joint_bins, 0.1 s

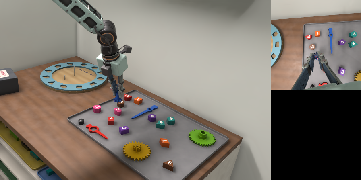R joints -1 44 -22 92 41 34 -52, 649 -122 100, 33 4 -94, 13 -99 0, 15. Torso joints 320. Base. Camera -129 -754 639, 72 51 -46, 61 -79 8

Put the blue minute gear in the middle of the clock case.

119 128 126 126 125 129 138 0 128 128 128 128
